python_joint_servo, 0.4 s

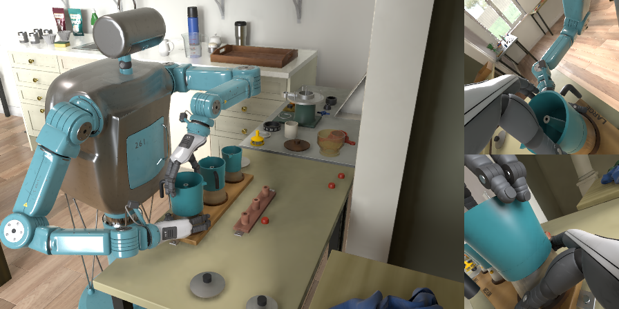R joints -6 35 -2 118 101 -52 6, 373 -136 44, -24 92 -30, 97 25 0, 96, tips 15 -12 123, 24 106 124, 6 106 125. L joints 105 7 -89 103 93 -54 1, 369 -133 162, 0 0 -100, 10 100 0, 96, tips 15 16 121, 20 -112 120, 4 -110 124. Torso joints 218. Base. Camera 937 -996 740, -39 81 -44, 90 43 -2
right.servo_j([-0.098, 0.617, -0.036, 2.055, 1.765, -0.904, 0.110])
right.gripper.move(0.096)
right.move_thumb(0.015, -0.012, 0.123)
right.move_index(0.024, 0.106, 0.124)
right.move_middle(0.006, 0.106, 0.125)
left.servo_j([1.836, 0.123, -1.554, 1.802, 1.622, -0.936, 0.016])
left.gripper.move(0.096)
left.move_thumb(0.015, 0.016, 0.121)
left.move_index(0.020, -0.112, 0.120)
left.move_middle(0.004, -0.110, 0.124)
torso.move(0.218)
base.move(0.000, 0.000, 0.000)

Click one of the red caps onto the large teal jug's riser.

right.servo_j([-0.098, 0.623, -0.023, 2.049, 1.781, -0.914, 0.103])
right.move_middle(0.006, 0.107, 0.126)
left.servo_j([1.841, 0.122, -1.547, 1.801, 1.629, -0.942, 0.015])
left.move_thumb(0.014, 0.016, 0.121)
left.move_index(0.021, -0.110, 0.122)
